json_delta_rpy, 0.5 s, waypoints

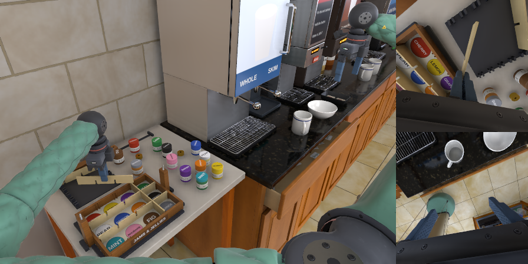R 508 -538 329, 0 0 -100, 0 -100 0, 110. L 790 355 85, 1 0 -100, 83 -55 1, 3. Base. Camera 6 503 717, 70 -48 -53, -58 -82 -2

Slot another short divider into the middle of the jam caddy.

{"right": {"position": {"x": -0.5, "y": 0.0, "z": 0.0}, "rotation": {"roll": -0.1, "pitch": 0.0, "yaw": 0.0}}, "left": {"position": {"x": -96.6, "y": -18.9, "z": 0.1}, "rotation": {"roll": 0.0, "pitch": 0.2, "yaw": -37.0}, "grip": 0.00}}
